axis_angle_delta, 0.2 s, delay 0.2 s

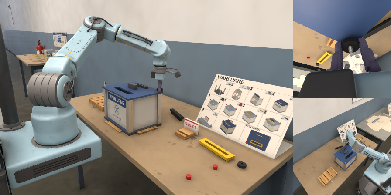R 580 46 1008, 0 0 -100, 72 70 0, 30. Camera -96 -738 1297, 58 76 -31, 80 -60 1

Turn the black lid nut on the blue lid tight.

position: -0.1 0.0 0.2; rotation: 0.62 -0.33 -0.71 0.7; gripper: 4.5
